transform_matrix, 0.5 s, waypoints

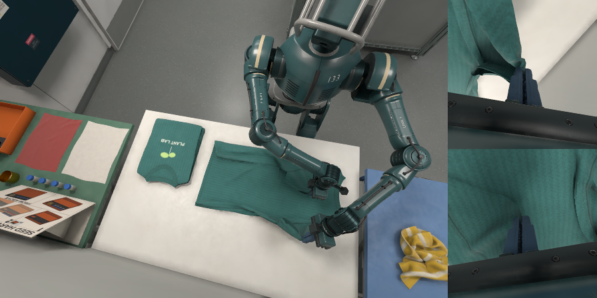R 452 145 866, 16 1 -99, 99 3 16, 3. L 659 121 941, 42 -33 -84, 91 18 38, 3. Base. Camera 699 -145 1886, -33 -15 -93, -26 96 -6
right matrix: -0.034 0.986 0.163 0.452 0.999 0.032 0.012 0.145 0.007 0.163 -0.987 0.866; gripper: 0.003
left matrix: -0.025 0.907 0.421 0.659 0.926 0.180 -0.332 0.121 -0.377 0.382 -0.844 0.941; gripper: 0.003
base: 0.000 0.000 0.000

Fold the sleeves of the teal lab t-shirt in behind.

right matrix: -0.032 0.999 0.013 0.456 0.999 0.032 0.010 0.132 0.010 0.014 -1.000 0.824; gripper: 0.013
left matrix: -0.025 0.906 0.423 0.660 0.926 0.181 -0.332 0.121 -0.377 0.383 -0.843 0.941; gripper: 0.000
